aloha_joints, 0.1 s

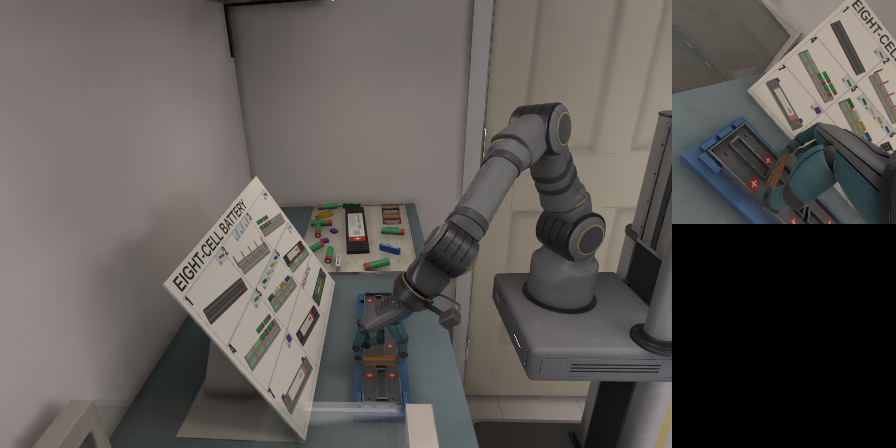R joints -23 23 25 98 -52 45 78, 462 303 904, 0 0 -100, 100 0 0, 33, tips 13 8 104, 13 69 105, 5 37 53. Torso joints 461. Base. Camera 461 853 1389, 9 -91 -41, -100 -8 -6
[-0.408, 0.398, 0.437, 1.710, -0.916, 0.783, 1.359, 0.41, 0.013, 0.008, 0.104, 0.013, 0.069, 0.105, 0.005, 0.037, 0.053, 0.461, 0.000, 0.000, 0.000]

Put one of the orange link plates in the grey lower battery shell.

[-0.407, 0.400, 0.438, 1.709, -0.909, 0.787, 1.357, 0.22, 0.013, 0.021, 0.103, 0.014, 0.056, 0.104, 0.005, 0.037, 0.054, 0.461, 0.000, 0.000, 0.000]
